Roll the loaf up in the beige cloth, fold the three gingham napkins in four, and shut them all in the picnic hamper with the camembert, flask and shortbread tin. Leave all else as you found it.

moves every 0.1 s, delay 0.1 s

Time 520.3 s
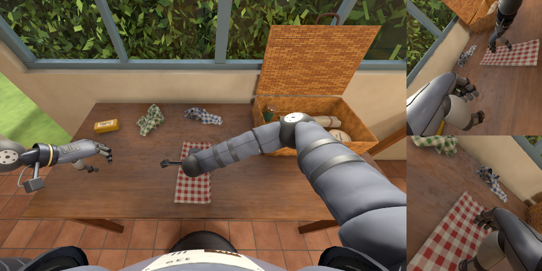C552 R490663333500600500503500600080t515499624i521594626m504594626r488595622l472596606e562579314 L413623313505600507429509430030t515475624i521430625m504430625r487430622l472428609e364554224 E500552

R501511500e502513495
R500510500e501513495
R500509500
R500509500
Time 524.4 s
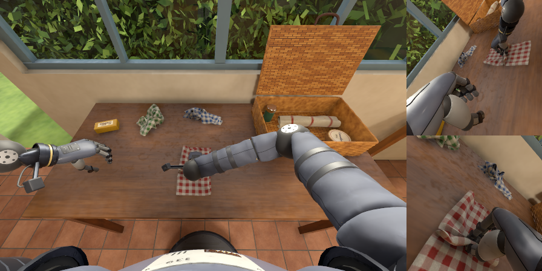C552 R490670334500600500503500600004t515530625i521548625m504550626r488548622l473549609e562586311 L413623313505600507429508430030t515475624i521430625m504430625r487430622l472428609e364554224 E500552

Rt502519495i499493497m500498498
Rt502521494i499491496m500496498
hold
hold
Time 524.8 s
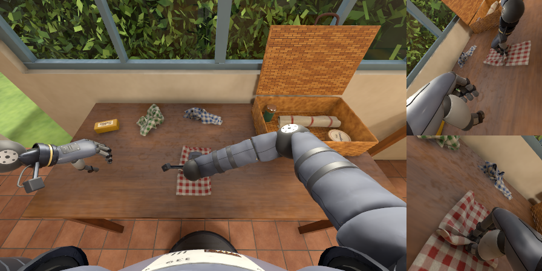C552 R490670334500600500503500600002t514532625i521548625m504549625r488548622l473549609e562586312 L413623313505600507429509430030t515475624i521430625m504430625r487430622l472428609e364554224 E500552

Ri499492497
Rt502521494
hold
hold
Rm501496498
Ri498490496
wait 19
R501502500
R501500500
R501497500
R501493500
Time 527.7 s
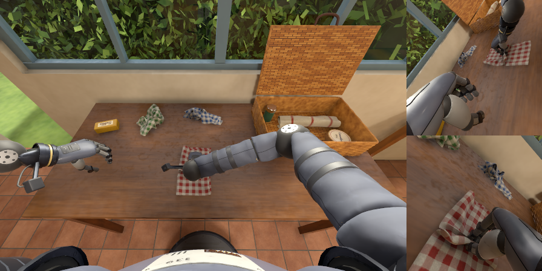C552 R490669333500600500503500600002t514532625i520549625m504550625r488548622l473549609e562586311 L413623313505600507429508430030t515475624i521430625m504430625r487430622l472428609e364554224 E500552

R501489500
R500487500
R500487500
R500488500
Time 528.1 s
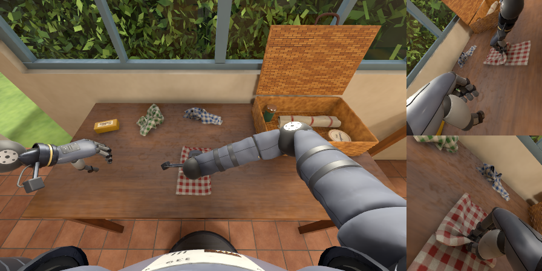C552 R490665333500600500503500600002t514533625i520549625m504550625r488548622l473549609e563584312 L413623313505600507429508430030t515475624i521430625m504430625r487430622l472428609e364554224 E500552

R500488500e500492503
R500488500e500491503
R500488500e501492503
R500488500
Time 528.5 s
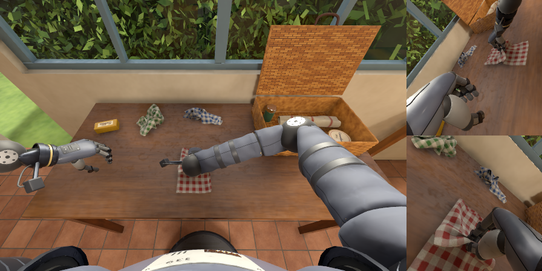C552 R490661333500600500503500600002t514533625i520549625m504550625r488548622l473549609e564581313 L413623313505600507429508430030t515475624i521430625m504430625r487430622l472428609e364554224 E500552

R500489500
R500490500
R500493500
R501496500
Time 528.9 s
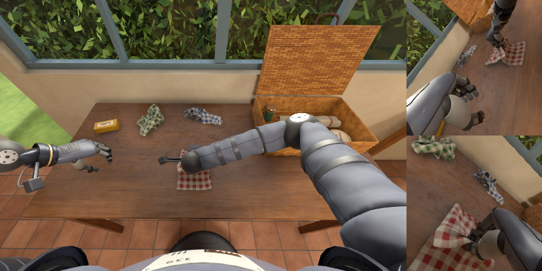C552 R490655333500600500503500600002t514533625i520549625m504550625r488548622l473549609e565578314 L413623313505600507429508430030t515475624i521430625m504430625r487430622l472428609e364554224 E500552

hold
R500500500
hold
hold
R500499500
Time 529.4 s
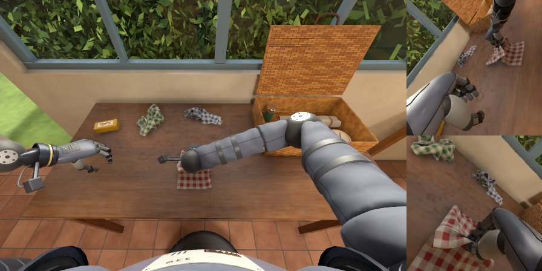C552 R490654333500600500503500600002t514533625i520549625m504550625r488548622l473549609e565578314 L413623313505600507429508430030t515475624i521430625m504430625r487430622l472428609e364554224 E500552

R500497500
R500492500
R501488500
R500485500
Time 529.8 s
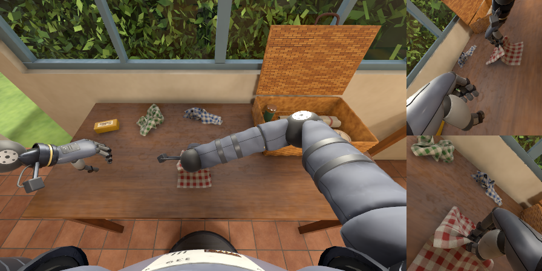C552 R490652333500600500503500600002t514533625i520549625m504550625r488548622l473549609e566577314 L413623313505600507429508430030t515475624i521430625m504430625r487430622l472428609e364554224 E500552

R500484500e500489503
R500483500
R500483500
R500484499
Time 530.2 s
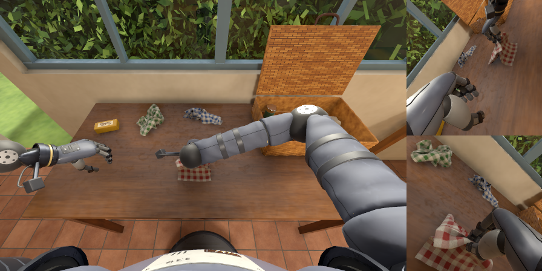C552 R490645333500600500503500600002t514533625i520549625m504550625r488548622l473549609e566573316 L413623313505600507429508430030t515475624i521430625m504430625r487430622l472428609e364554224 E500552

R500484500
R501484500
R502484500
R505483502500497500500e508485502
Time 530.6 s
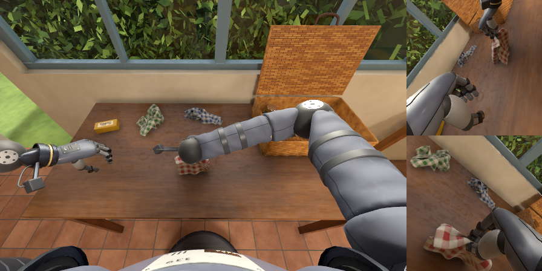C552 R490638333500600500503500600002t514533625i520549625m504550625r488548622l473549609e568570316 L413623313505600506429508430030t515475624i521430625m504430625r487430622l472428609e364554224 E500552

R509484503500494500500
R514486504500491500500
R516486505500490500500
R517485506500489500500
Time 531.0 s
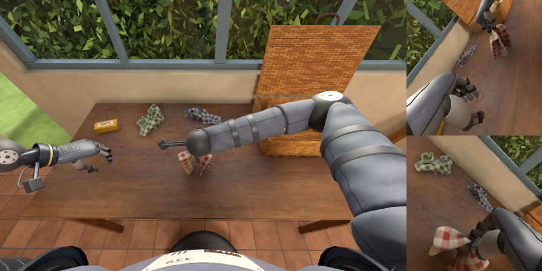C552 R494633334500600500495500600002t514533625i520549625m504550625r488548622l473549609e574564316 L413623313506600506429508430030t515475624i521430625m504430625r487430622l472428609e364554224 E500552

R517486505499489500500
R517486505499489500500
R517485506500489500500
R517485506500489500500
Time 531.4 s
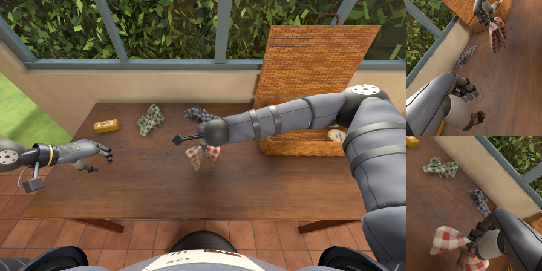C552 R502626337500600500477500597002t514533626i520549625m504550625r488548622l473549609e585558314 L413623313506600507429509430030t515475624i521430625m504430625r487430622l472428609e364554224 E500552

R516486505500489500500e525484490
R515487505500490500500e523486490
R514488505500491500500e518488490
R510492503500494500500
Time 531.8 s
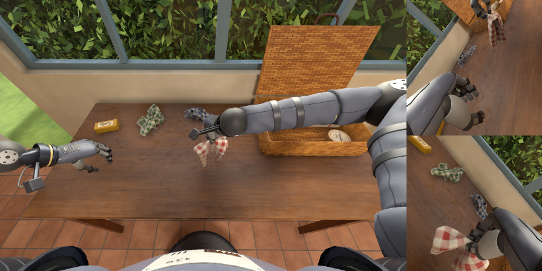C552 R509620340500600500462500593002t515533626i520549625m504550625r488548622l473549609e596552310 L413623313505600507429508430030t515475624i521430625m504430625r487430622l472428609e364554224 E500552

R505496501500497500500
hold
hold
hold
